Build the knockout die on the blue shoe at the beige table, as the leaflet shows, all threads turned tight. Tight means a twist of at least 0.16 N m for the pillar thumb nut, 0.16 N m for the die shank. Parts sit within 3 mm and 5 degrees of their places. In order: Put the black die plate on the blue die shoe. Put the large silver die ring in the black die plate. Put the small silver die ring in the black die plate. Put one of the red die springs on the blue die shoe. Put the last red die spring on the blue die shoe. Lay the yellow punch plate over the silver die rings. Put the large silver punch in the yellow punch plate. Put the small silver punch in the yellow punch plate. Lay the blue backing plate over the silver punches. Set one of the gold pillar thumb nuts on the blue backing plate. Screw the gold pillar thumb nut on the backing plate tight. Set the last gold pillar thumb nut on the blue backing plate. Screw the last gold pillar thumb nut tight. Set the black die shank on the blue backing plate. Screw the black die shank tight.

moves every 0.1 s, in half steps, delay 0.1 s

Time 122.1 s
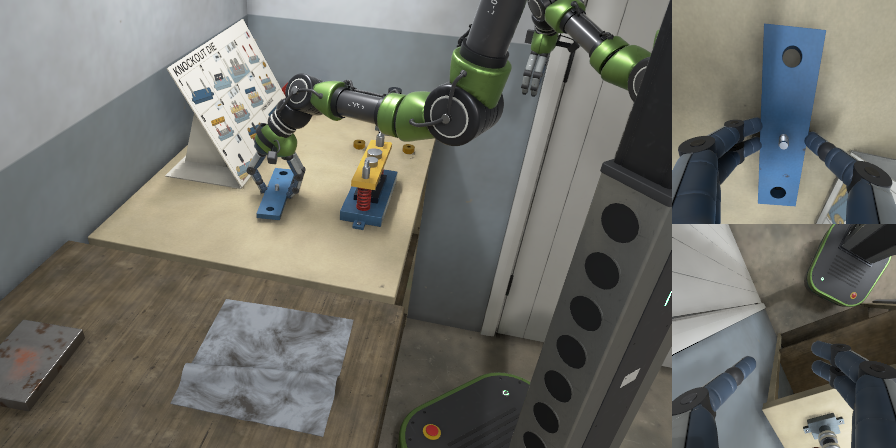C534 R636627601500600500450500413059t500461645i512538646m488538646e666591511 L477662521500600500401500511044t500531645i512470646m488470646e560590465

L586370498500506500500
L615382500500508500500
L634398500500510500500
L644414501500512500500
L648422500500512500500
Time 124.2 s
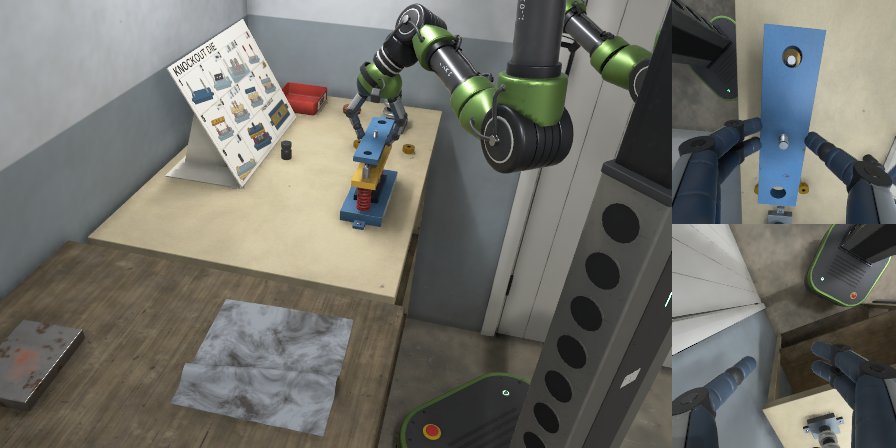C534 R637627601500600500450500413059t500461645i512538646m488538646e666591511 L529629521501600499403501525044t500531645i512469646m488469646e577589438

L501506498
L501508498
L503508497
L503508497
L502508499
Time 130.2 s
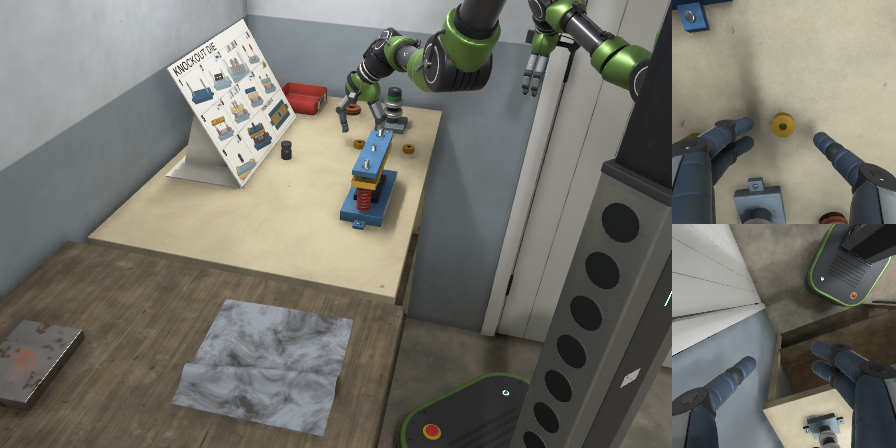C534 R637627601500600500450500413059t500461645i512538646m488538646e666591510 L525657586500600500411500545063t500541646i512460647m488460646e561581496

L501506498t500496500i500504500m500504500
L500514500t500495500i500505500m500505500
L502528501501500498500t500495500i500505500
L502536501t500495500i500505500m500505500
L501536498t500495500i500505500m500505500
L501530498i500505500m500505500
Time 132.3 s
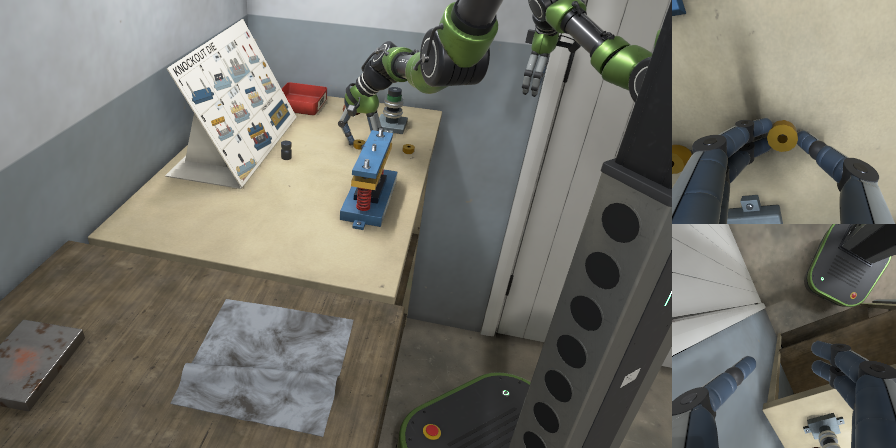C534 R637627601500600500450500413059t500461645i512538646m488538646e666591510 L525665587501600500411500545024t500521645i512479647m488480647e560580499

Li500508498m500506498
Lt500492498
hold
hold
L501482498
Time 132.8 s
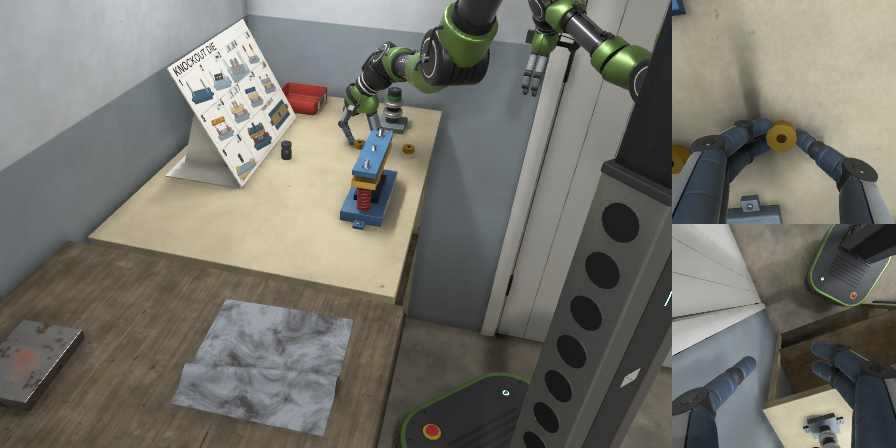C534 R637627601500600500450500413059t500461645i512538646m488538646e666591510 L525665587500600500411500545024t500520645i512478647m488480646e560580499

L501462498
L501424498
L502392494
L500364485500496500500t500491497i500509497m500507498
L500350471500490500500t500489497i500510497m500508498
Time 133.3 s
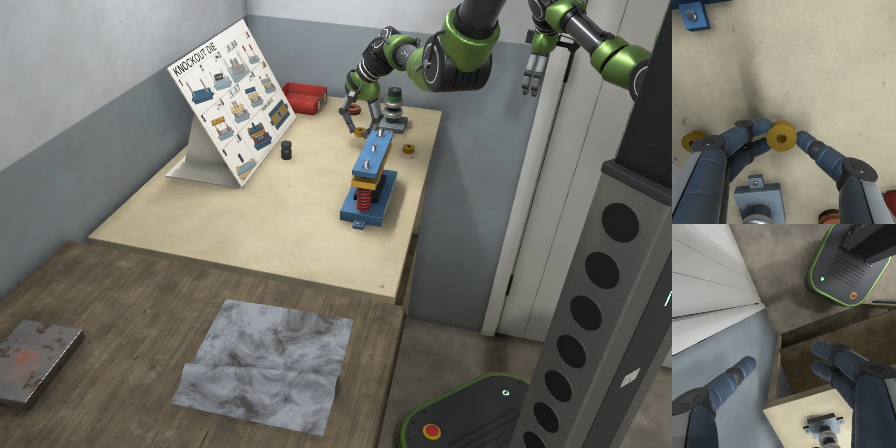C534 R637627601500600500450500413059t500461645i512538646m488538646e666591510 L525653587500600500411500545024t500520645i512478647m488480646e561581496

L500358442500478500500t500488496i500511497m500509497
L500374408498464499500
L499408375499450498500
L498438351499440498500
L498464337499434498500
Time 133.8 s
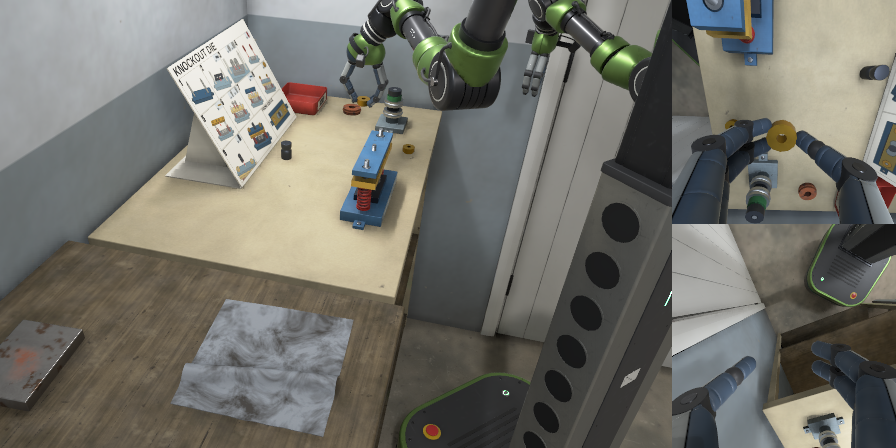C534 R637627601499600500450500413059t500461645i512538646m488538646e666591510 L525629573500600501404500526023t500520645i512478647m488480646e563586486

L500480331498432499500
L498488329498430499500
L498490329498430499500
L498492330498430499500
L498492330498432499500
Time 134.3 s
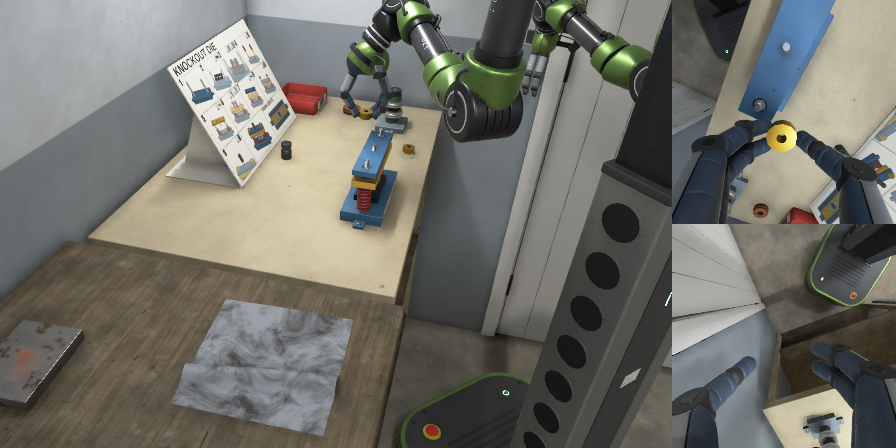C534 R637627601499600500450500413059t500461645i512538646m488538646e666591511 L525625541501600502402501481023t500520645i512478647m488480646e567590466

L498494329500434500500
L499496333503438503500
L500504352505446504500
L502512380503456503500
L500522421498466499500
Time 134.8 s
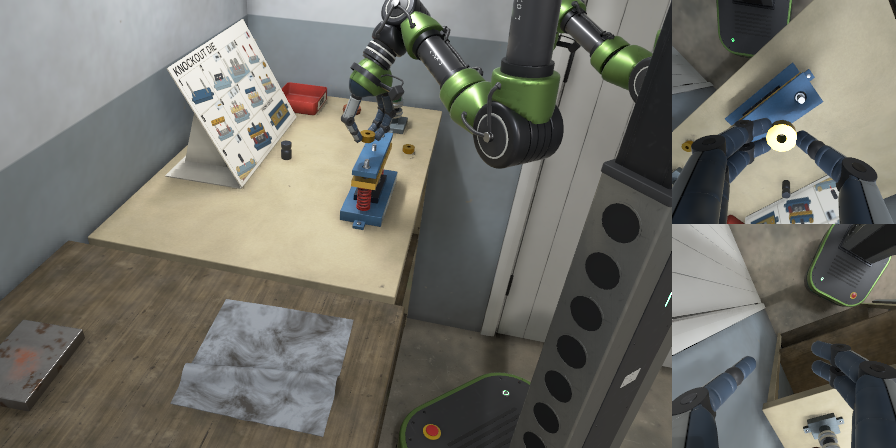C534 R637627601499600500450500413059t500461645i512538646m488538646e666591511 L524624510499600504417502444023t500520645i512478647m488480646e576590444

L500526458493476494500
hold
L499512496
L501504498496498499500
hold
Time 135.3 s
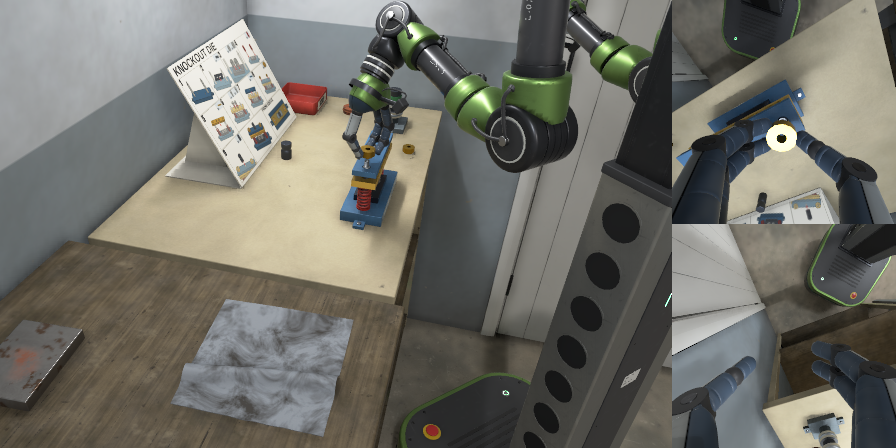C534 R637627601500600500450500413059t500461645i512538646m488538646e666591511 L524628503501600502426502433023t500520645i512478647m488480646e580589440

hold
hold
hold
hold
L502500501
L502500501
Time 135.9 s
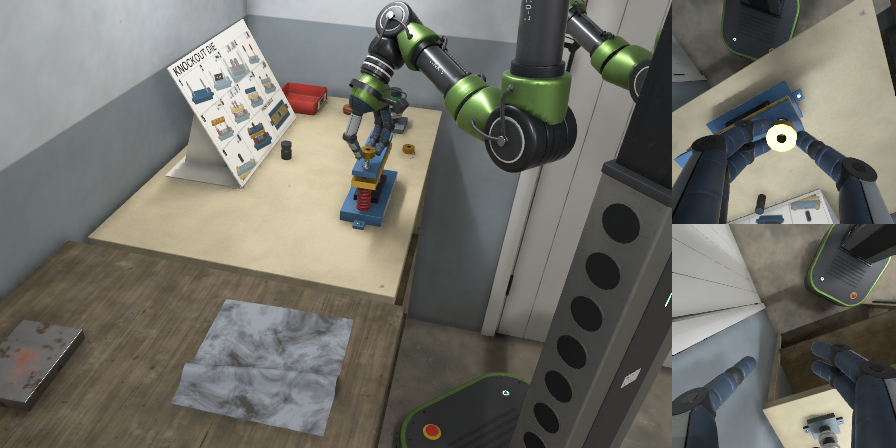C534 R637627601500600500450500413059t500461645i512538646m488538646e666591511 L524628502501600501426502433023t500520645i512478647m488480646e579589441

hold
hold
hold
L501502498
L499504498499500498500
L499506498497500497500
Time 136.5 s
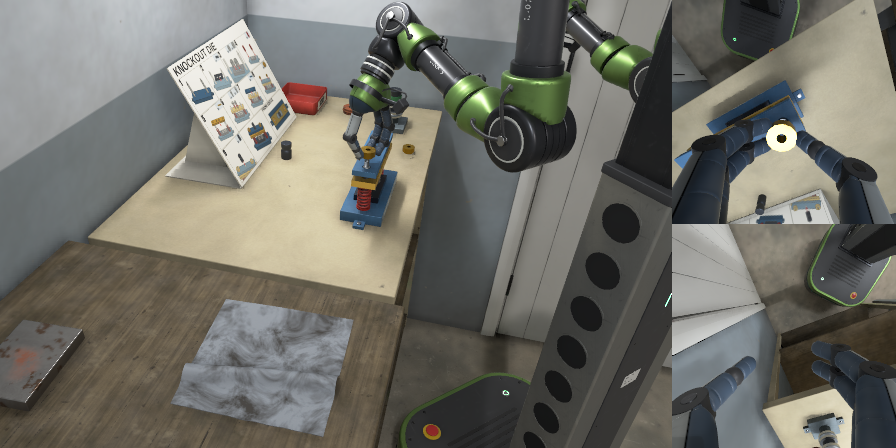C534 R637627601500600500450500413059t500461645i512538646m488538646e666591511 L524629503501600501426502433023t500520645i512478647m488480646e579589441

L501508496
L501510496
L501510496
L501510498
L502510499
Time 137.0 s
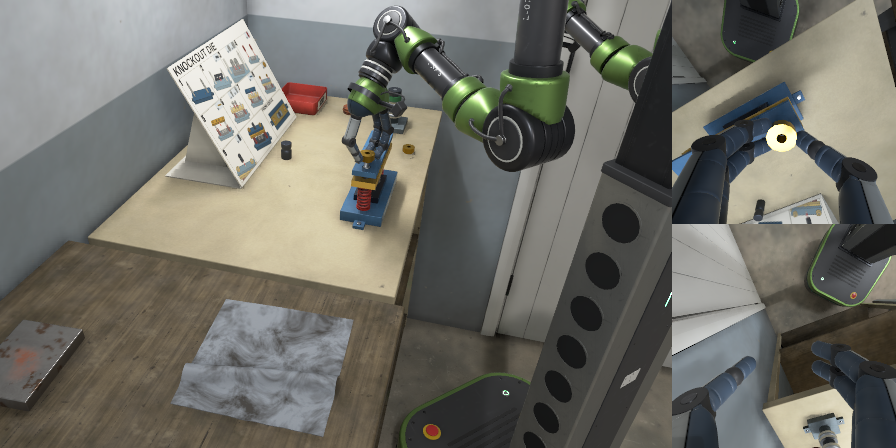C534 R637627601500600500450500413059t500461645i512538646m488538646e666591511 L524630502503600499426502433023t500520645i512478647m488480646e579589441

L502512499
L501512498
L501510498
hold
L501498498t500489497i500512496m500508498
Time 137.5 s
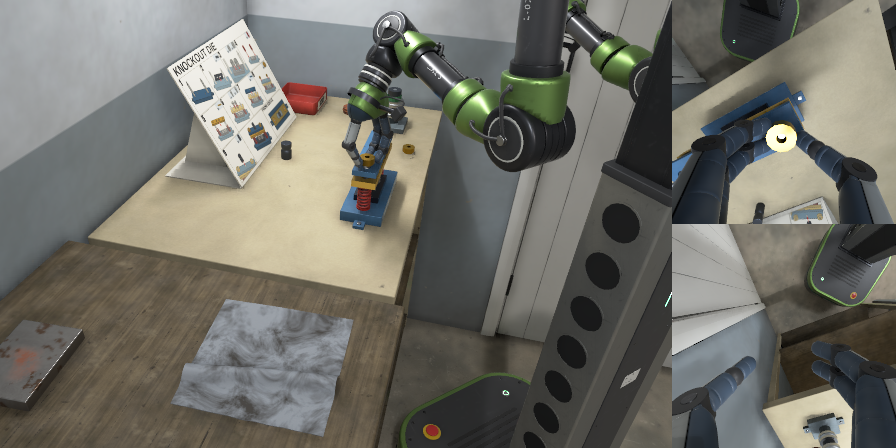C534 R637627601500600500450500413059t500461645i512538646m488538646e666591511 L524633503503600499426502433023t500520645i512478647m488480646e579589441

hold
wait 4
L501500498500506500500
L501500498500536500500
L500500500500572500500
L502500501500602500500
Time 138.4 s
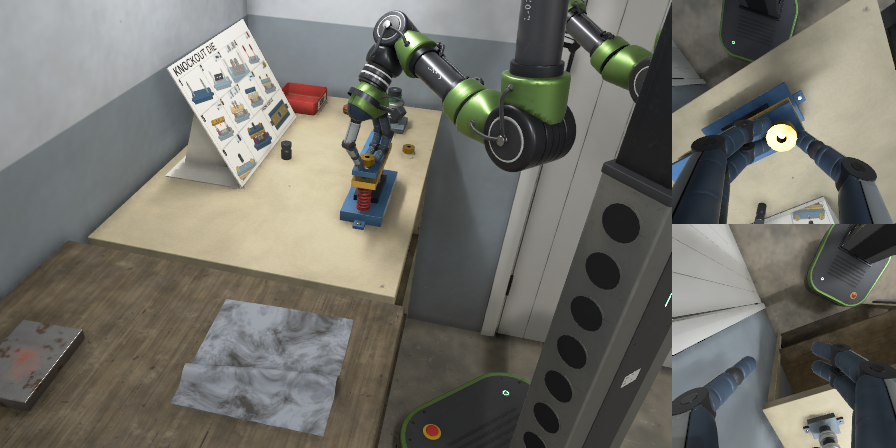C534 R637627601500600500450500413059t500461645i512538646m488538646e666591511 L524632503503600499423502436023t500520646i512478647m488480646e579589441

L502500501502616501500
L501500502502620501500
L502500501502620501500
L502500501501620502500
L502500501501614502500
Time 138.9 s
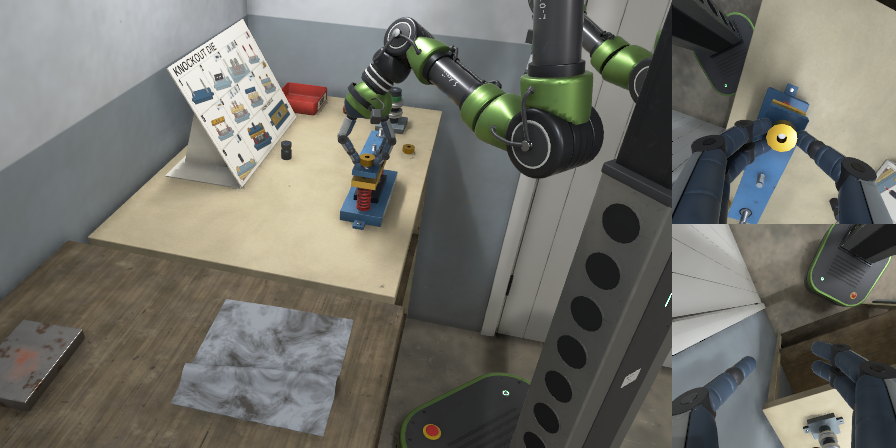C534 R637627601500600500450500413059t500461645i512538646m488538646e666591511 L524633503503600497400503504023t500520646i512479647m488481646e586586431

L502500501503584503500
L500500500503550503500
hold
hold
hold
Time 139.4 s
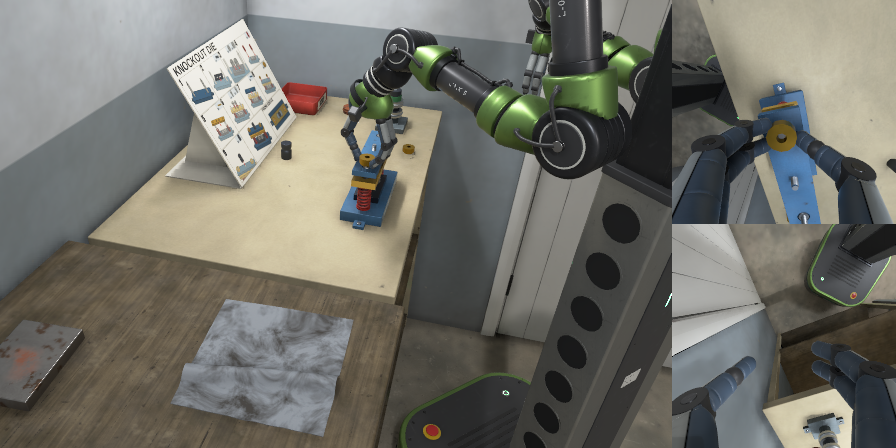C534 R637627601499600500450500413059t500461645i512538646m488538646e666591511 L524633503500600498416501554023t500520646i512478647m488480646e593584428

hold
L501500498502498499500t500492497i500509497m500506498
L501500496504494499500t500497499i500503499m500502499
L504500495506480500500t500501500i500499500m500499500
L506500495504460499500t500502500i500498500m500498500
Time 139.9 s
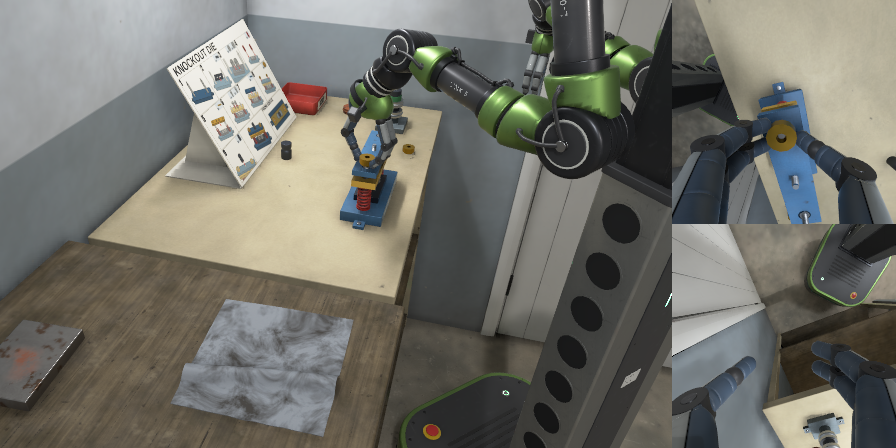C534 R637627601500600500450500413059t500461645i512538646m488538646e666591511 L524633503500600499416500554024t500520646i512478647m488480646e593583428

L512500495502436501500t500503500i500497500m500497500
L516500496500416500500t500503500i500495500m500496500
L521500498500402500500t500512499i500489500m500488500
L524500503500396500500t500521498i500481500m500481500
L526498510500398500500t500530497i500476500m500475500
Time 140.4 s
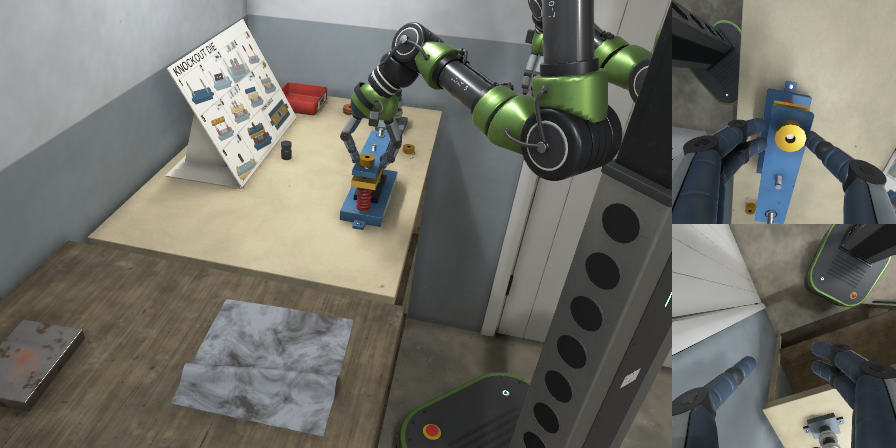C534 R637627601500600500450500413059t500461645i512538646m488538646e666591511 L527633503501600500400501509043t500532646i512470647m488472647e588584426

L524496517499406502500t500532497i500476500m500476500
L521498521500422500500t500516500i500485500
L519498520500440500500t500503501i500493499
L520498518498462499500t500495502
L520498516
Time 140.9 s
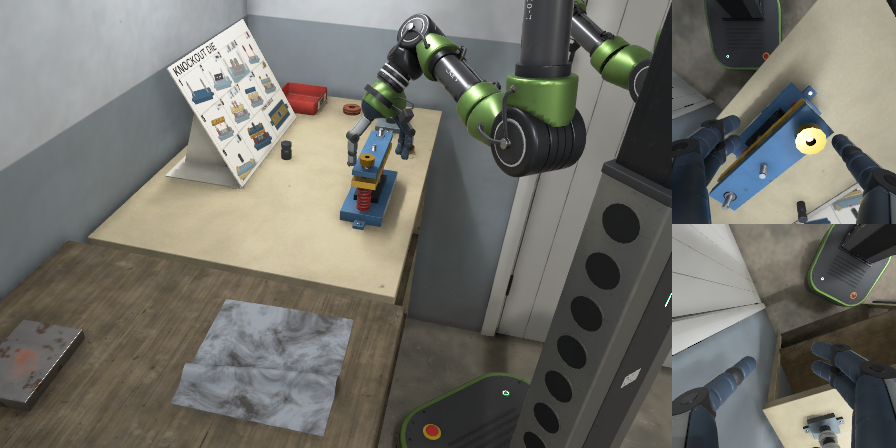C534 R637627601500600500450500413059t500461645i512538646m488538646e666591511 L531633506500600501411500455097t500560645i512445647m488446647e580588434

L514498525m500499500
L505500533
L507500542t500495501
L515500542t500493501
L526500531t500492501
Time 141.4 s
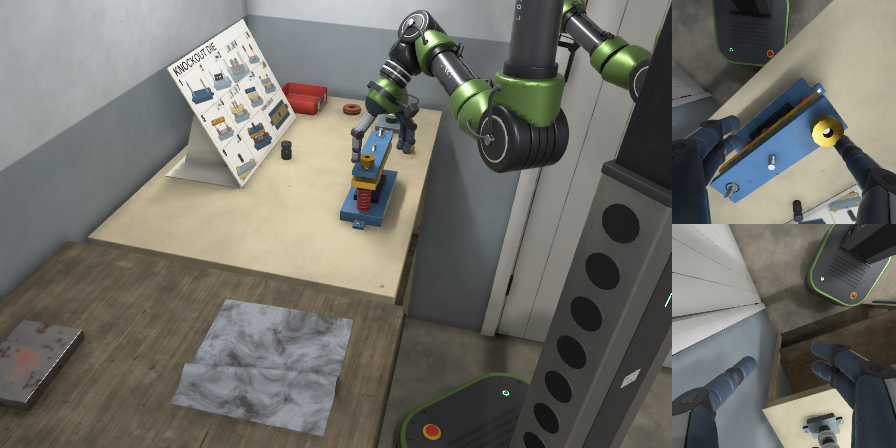C534 R636627601500600500450500413059t500461645i512538646m488538646e666591511 L533633512500600500413499450100t500562645i512445646m488445647e576589439

L537500515t500491501
L542498493t500492501
L543498475t500493501
L536500456
L527502445501498498500
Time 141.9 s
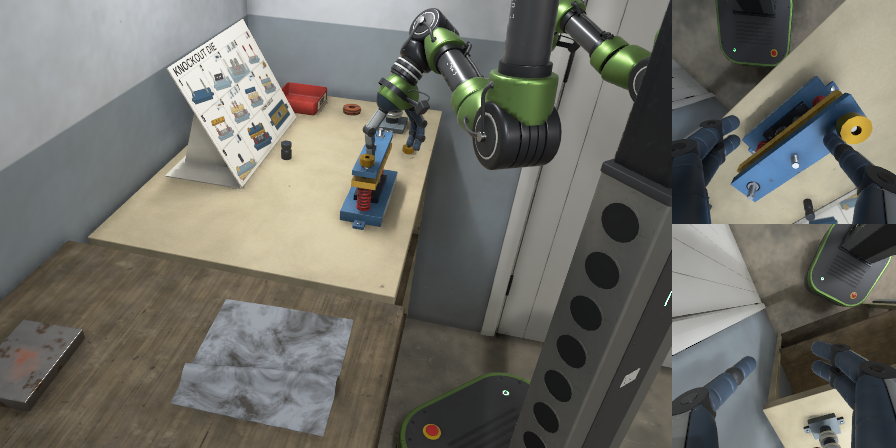C534 R637627601500600500450500413059t500461645i512538646m488538646e666591511 L539633514499600500413499451088t500550646i512445646m488445647e574589440

L508502446t500504500
L491502452t500507499
L474502467t500508499
L465500484t500510499
L457500504t500511499
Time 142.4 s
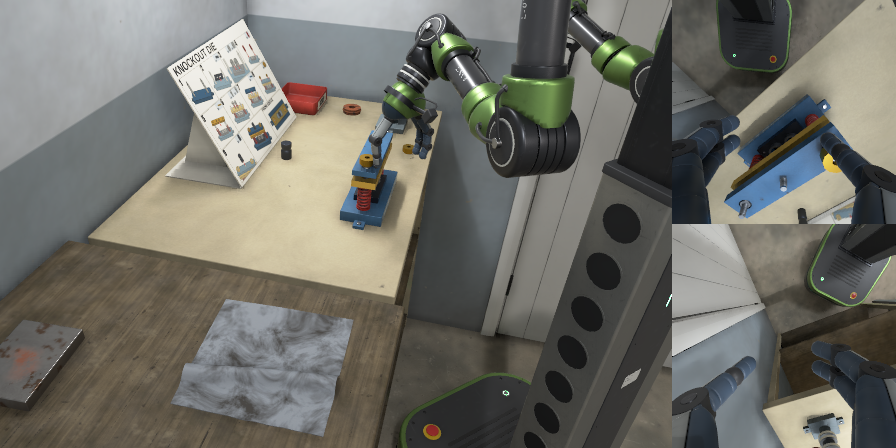C534 R637627601499600500450500413059t500461645i512538646m488538646e666591511 L540633505500600500413500450087t500549646i512445646m488445647e577587431

L456500522t500511498
L460500543t500510498
L472500552
L491500552t500498501
L510498545t500495501
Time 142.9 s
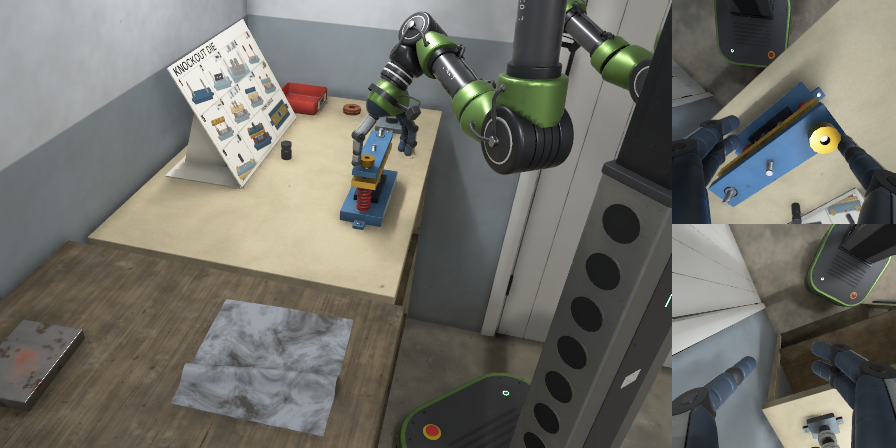C534 R636627601500600500450500413059t500461645i512538646m488538646e666591511 L533633510500600500414500449103t500565644i512445646m488445647e577589437

L527498529t500494501
L536498511t500494501
L540498491t500495501
L539500474t500494501
L534500456t500495501
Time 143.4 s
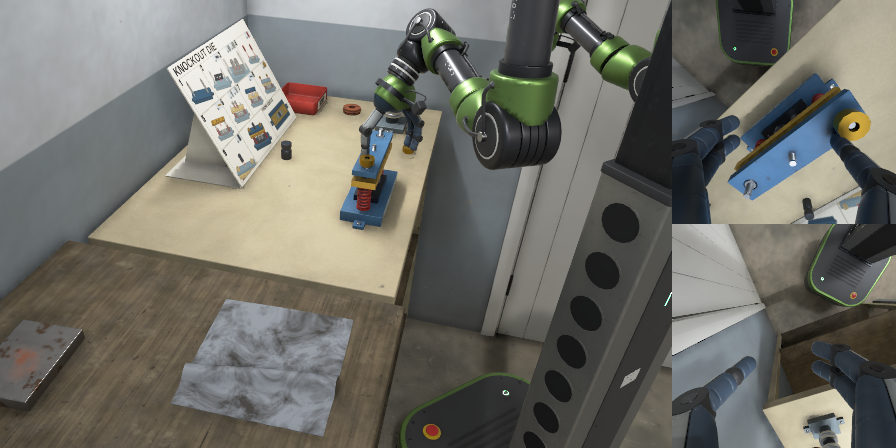C534 R637627601500600500450500413059t500461645i512538646m488538646e666591511 L537633516500600501413500451096t500558645i512445646m488445647e574589441

L528502441
L511502441t500504500
L492502448t500507500
L473502465t500509499
L461502482t500510499
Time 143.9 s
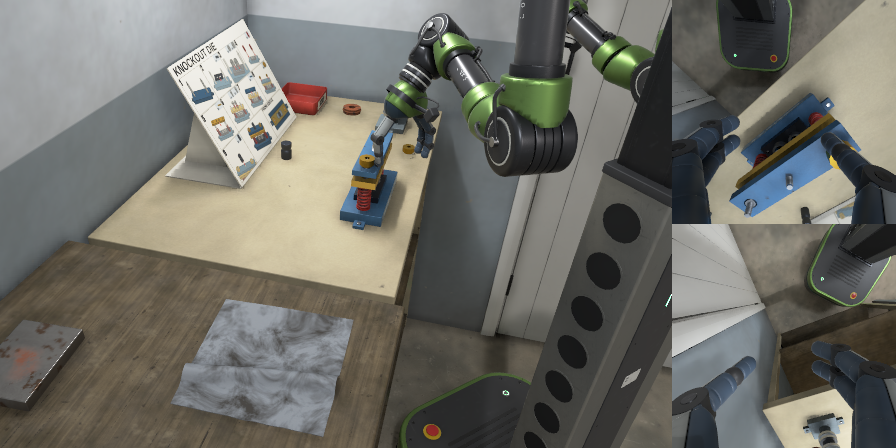C534 R637627601499600500450500413059t500461645i512538646m488538646e666591510 L541633506500600500413500451088t500550646i512445646m488445647e576587432

L457502506t500510499
L456500522t500509499
L463500541t500506499
L475498551
L492498550t500497500
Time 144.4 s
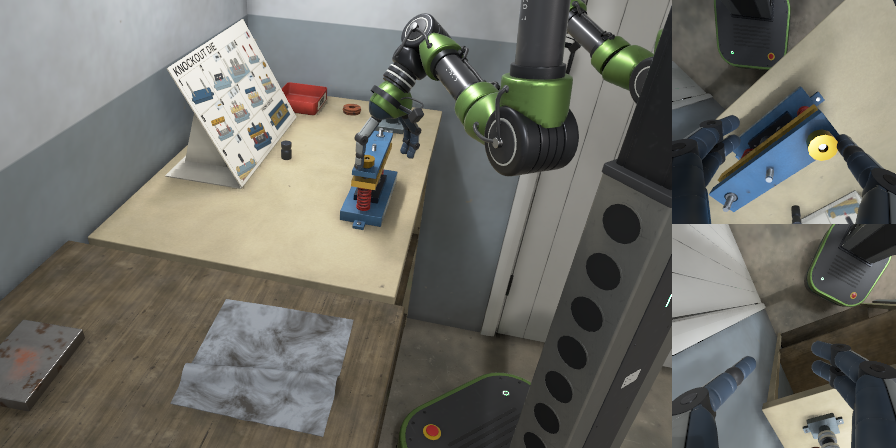C534 R637627601500600500450500413059t500461645i512538646m488538646e666591511 L534633508500600500414500449102t500565644i512445646m488445647e578588435

L510498545t500494501
L525498528t500493501
L536500511t500493501
L540500491t500493501
L541500474
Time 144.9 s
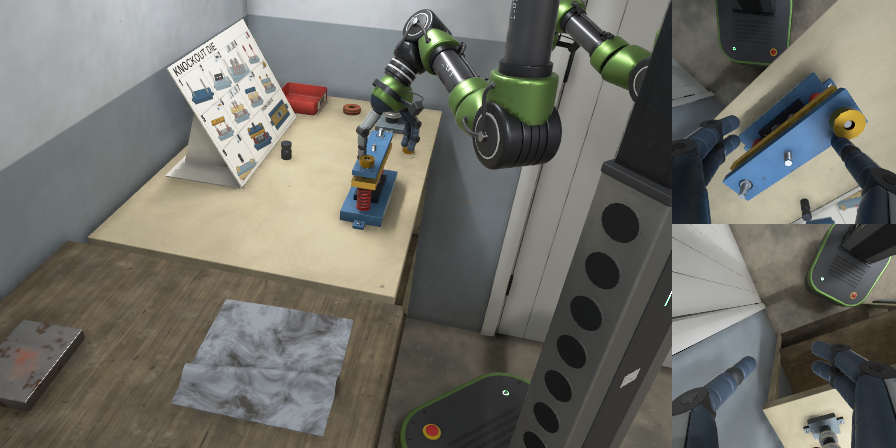C534 R637627601500600500450500413059t500461645i512538646m488538646e666591511 L536633515500600500413500451097t500559645i512445646m488445647e575589441

L534500456t500495501
L525502443t500499500
L509502442
L492502450t500507499
L475502465t500509499
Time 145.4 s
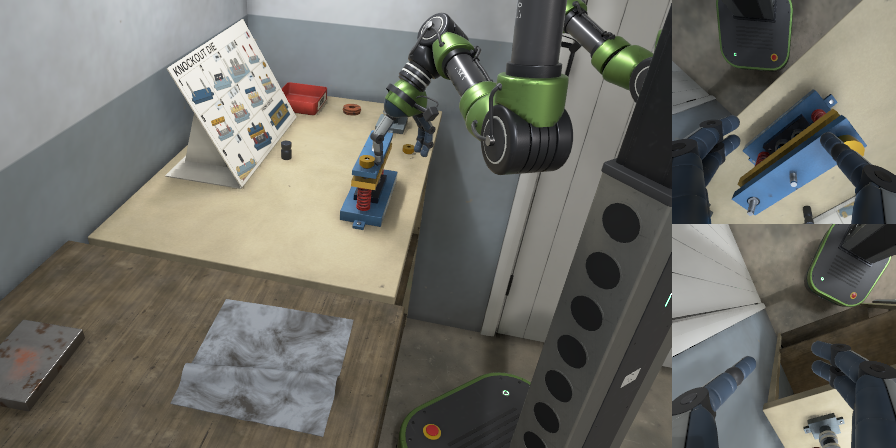C534 R637627601499600500450500413059t500461645i512538646m488538646e666591510 L542633508500600500413500451087t500549646i512445646m488445647e575588434

L463502485t500510499
L457500504t500510499
L456500521t500510499
L464498525
hold
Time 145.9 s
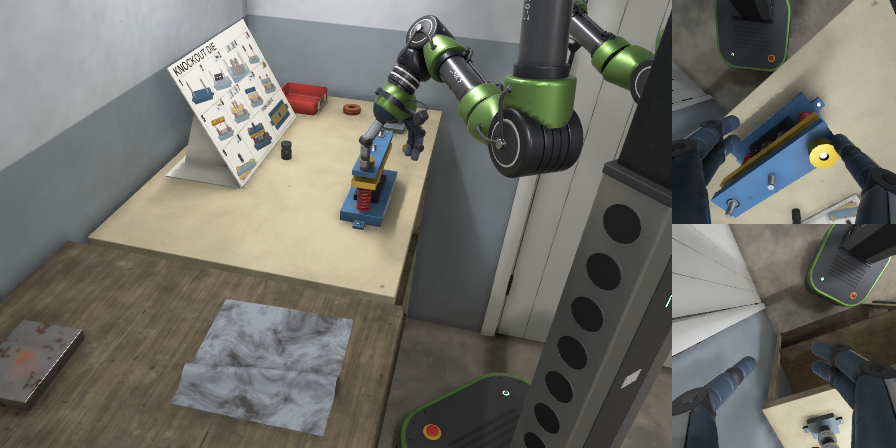C534 R637627600499600500450500413059t500461645i512538646m488538646e666591511 L535634506500600500414500449100t500562645i512445646m488445647e578588433

Lt500498500
L499498504t500496500
Lt500495501
Lt500494501
L502498501t500493501
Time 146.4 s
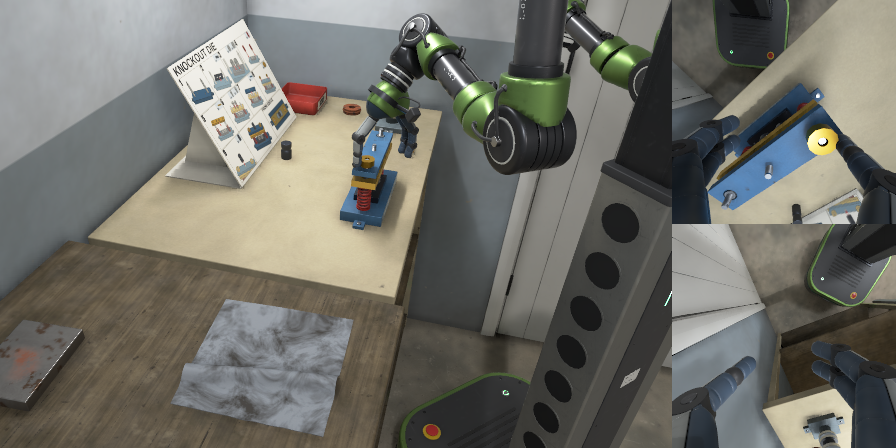C534 R637627601500600500450500413059t500461645i512538646m488538646e666591511 L533634508500600500413500450101t500563644i512445646m488445647e578588436

L498500514t500492501
L497500530t500491501
L503500540t500490502
L515498542
L529498529t500489502
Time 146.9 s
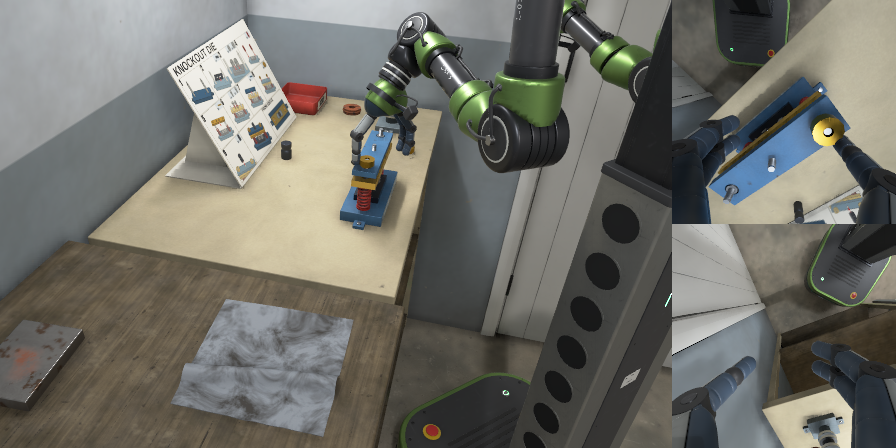C534 R636627601500600500450500413059t500461645i512538646m488538646e666591511 L532634512500600500413500450098t500560645i512445646m488445647e576589439

L538500513t500490501
L542500492
L541500474t500498500
L533500460t500502500
L523500450t500505500
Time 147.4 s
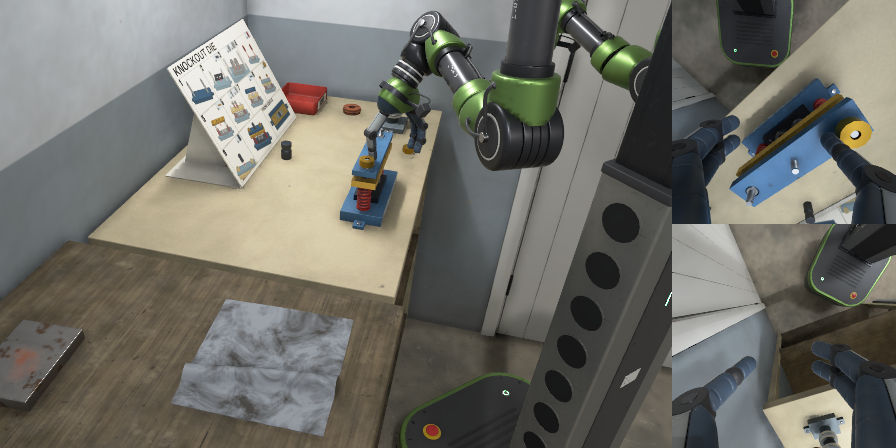C534 R637627601499600500450500413059t500461645i512538646m488538646e666591511 L539634513500600500413500451086t500549646i512445646m488445647e574589439

L506500450t500507500
L491502454t500509499
L475502465t500510499
L463502483t500512498
L455500504t500513498
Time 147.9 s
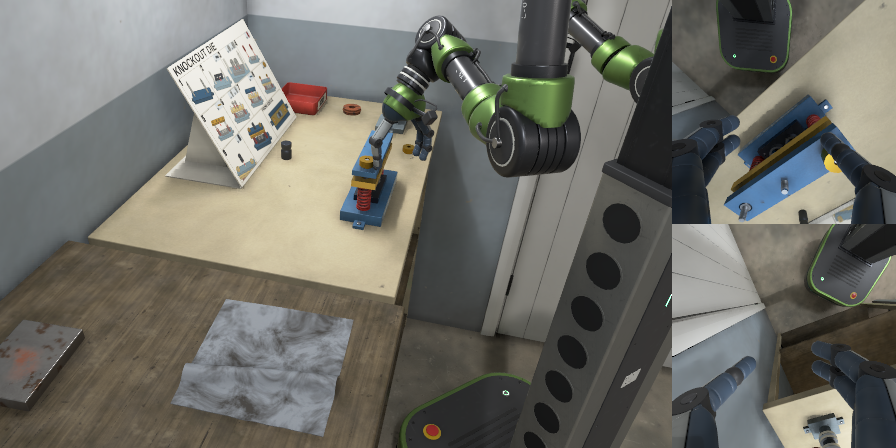C534 R637627601499600500450500413059t500461645i512538646m488538646e666591511 L540634505500600500413500450088t500550646i512445646m488445647e577587431

L453498519t500512498
L447486516
L448478501499498502500
L445488480499468502500t500498501
L446506470499438502500t500495501
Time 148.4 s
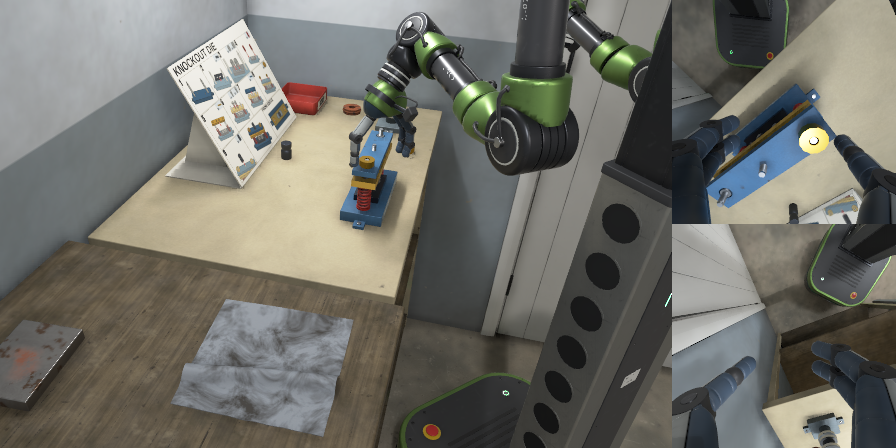C534 R636627601500600500450500413059t500461645i512538646m488538646e666591511 L531632506500600500414500449101t500563644i512445646m488445647e578588436

L460514472500438500500t500494501
hold
L490504491500482500500
hold
L501500498t500499500
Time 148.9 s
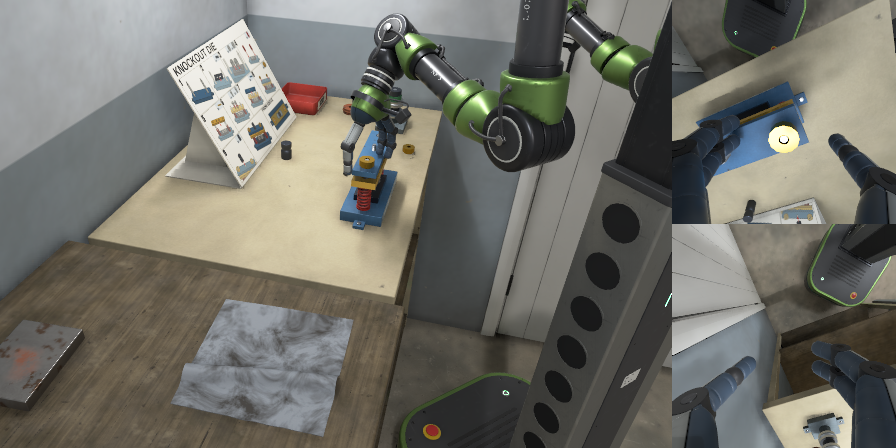C534 R637627601500600500450500413059t500461645i512538646m488538646e666591511 L524634503500600500432501426095t500557645i512445646m488445647e579589441

hold
Lt500495500i500505500m500504500
Lt500487500i500513500m500512500
L501500498t500487500
Lt500488500i500513500m500512500
Lt500488500i500512500m500512500
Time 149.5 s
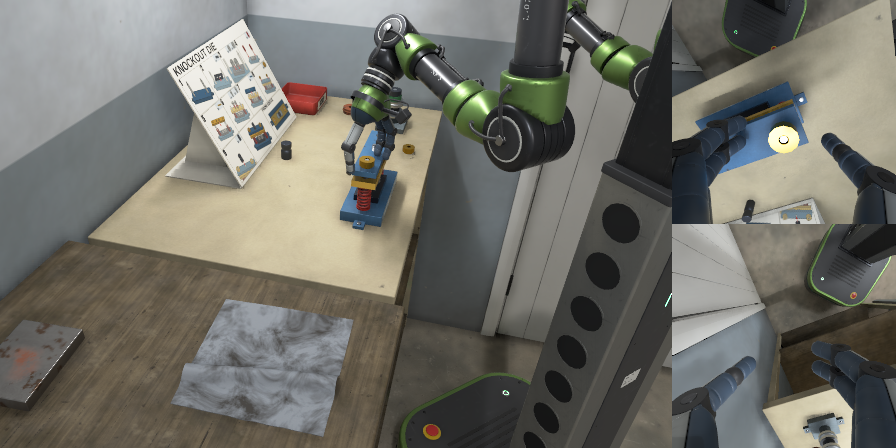C534 R637627601500600500450500413059t500461645i512538646m488538646e666591511 L525634503500600500433500426076t500547645i512454646m488453647e579589441

Lt500488500i500512500m500512500
Lt500488500i500512500m500512500
Lt500488500i500512500m500512500
Lt500488500i500512500m500512500
Lt500488500i500512500m500513500
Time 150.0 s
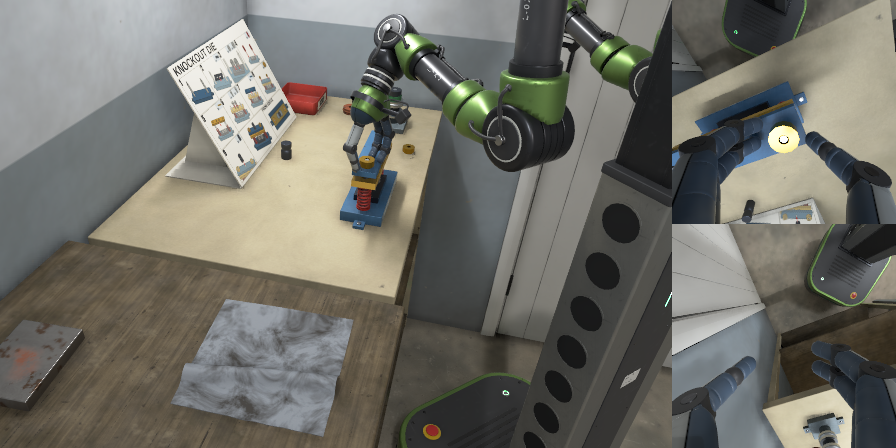C534 R637627601500600500450500413059t500461645i512538646m488538646e666591511 L524634503500600500433500426043t500530645i512471646m488470647e579589441

Lt500492500i500507500m500509500
Lt500495498i500504499m500504498
Lt500487494i500509496m500508496
Lt500479490i500515494m500514494
L502498499500504500500t500479491i500515494m500514495
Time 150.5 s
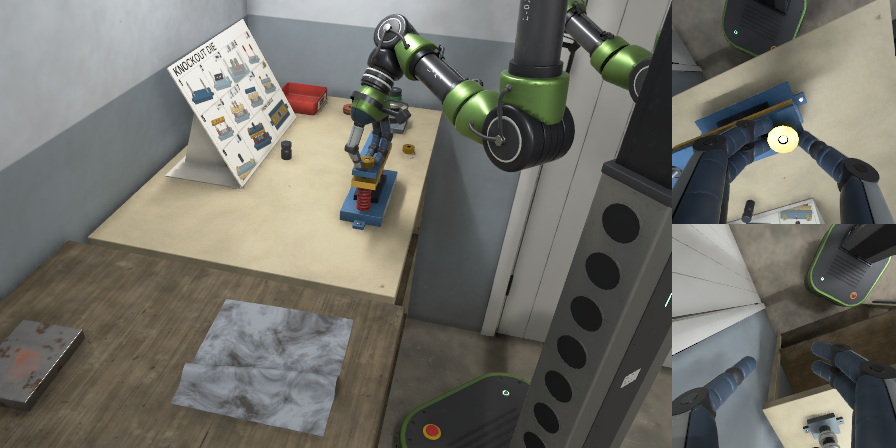C534 R637627601500600500450500413059t500461645i512538646m488538646e666591511 L524634503500600500433500426024t500521645i512480646m488480646e579589441

L502498501499524502500t500479491i500516494m500515495
L502498501499546502500
L502498501499564502500
L502496501499572502500
L502496501500576500500
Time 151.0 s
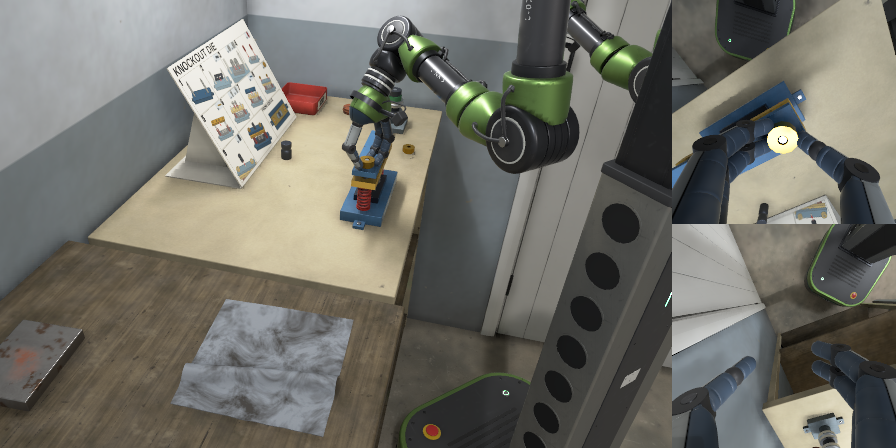C534 R637627601500600500450500413059t500461645i512538646m488538646e666591511 L524634503500600500420500440022t500520644i512481646m488481645e580589438

L502498501500578500500
L502498501500578500500
L502498501501578502500
L502496501501578502500
L502496501501578502500
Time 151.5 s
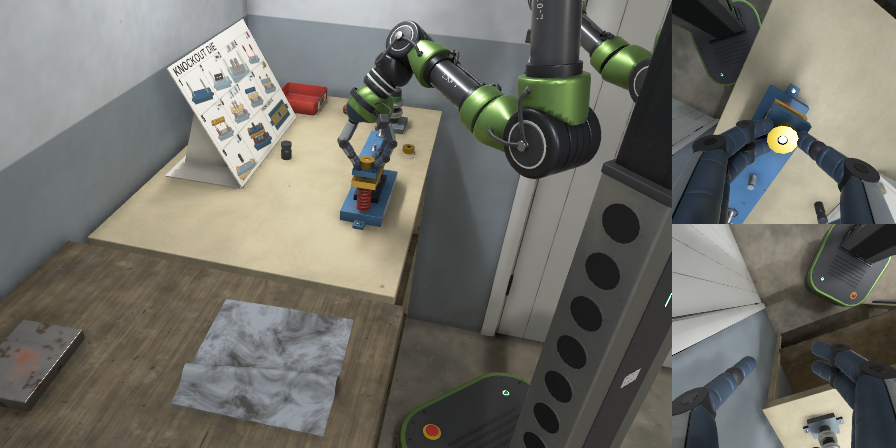C534 R637627601500600500450500413059t500461645i512538646m488538646e666591511 L524634503500600499401500487022t500520644i512481646m488481645e585586431

L502496501502578501500
L502498501502578501500
L502498499502578501500
L502498501501572502500
L500496500501554502500
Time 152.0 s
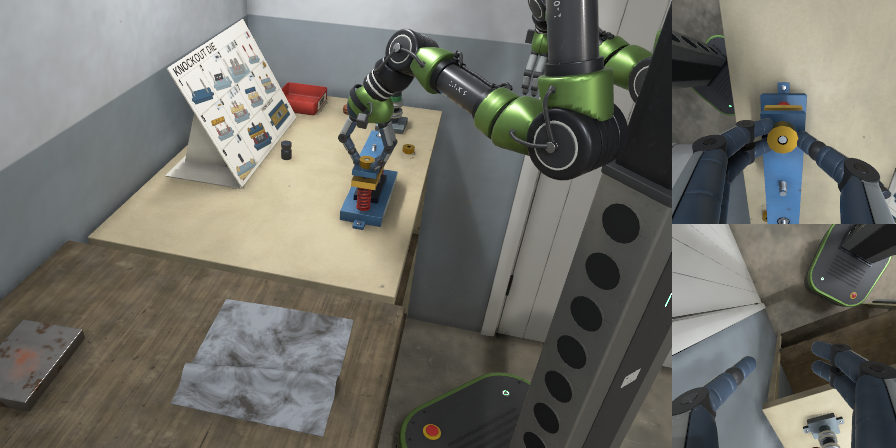C534 R637627601500600500450500413059t500461645i512538646m488538646e666591511 L524634503500600499408501539022t500520644i512481646m488481646e592584427

hold
hold
hold
hold
L500498500500500500500
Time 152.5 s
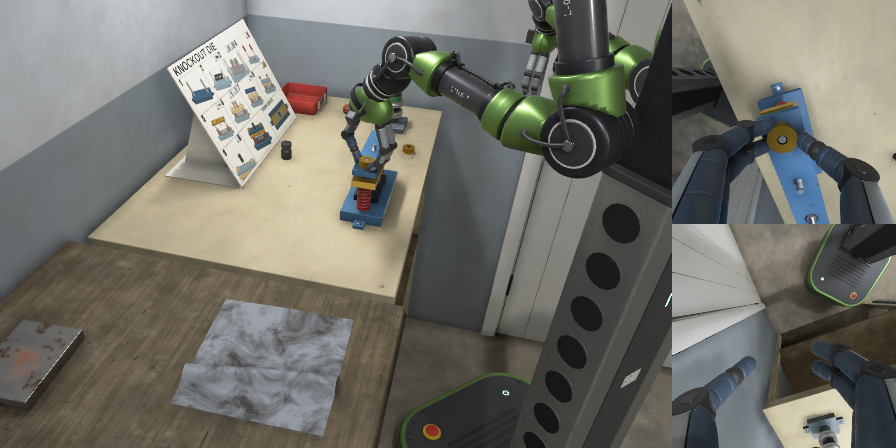C534 R637627601500600500450500413059t500461645i512538646m488538646e666591511 L524634503500600500419500559022t500520644i512481646m488481646e595583427

Lt500485494i500513495m500511496
L502498499500498500500t500495499i500505499m500504499
L502498499500496500500t500501500i500499500m500499500
L502498499500490500500t500502500i500498500m500498500
L501498498500480500500t500503500i500497500m500497500
L501498498500448500500t500504500i500496500m500496500
L501500498500414500500t500506500i500494500m500494500
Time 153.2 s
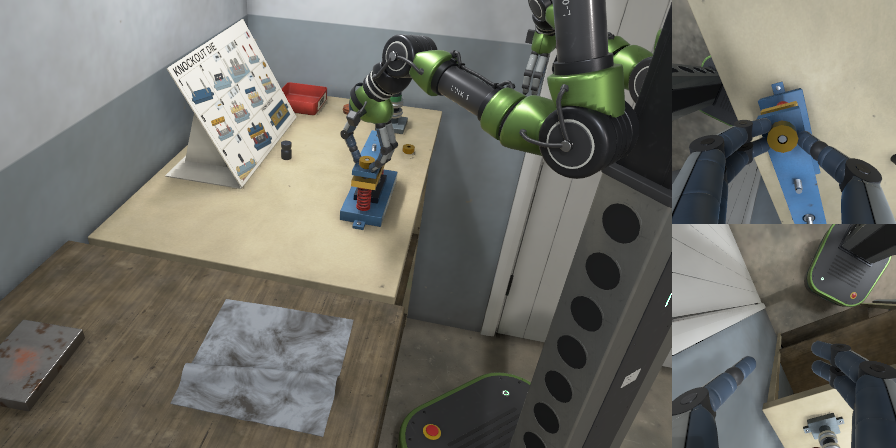C534 R637627601500600500450500413059t500461645i512538646m488538646e666591511 L525634503500600500417500556027t500523645i512478646m488479646e594583427

L501500498500388500500
L501500498501374502500t500503500
L498498499501368502500t500501501
L499498498499366502500t500501501
L501498498499366502500m500499501
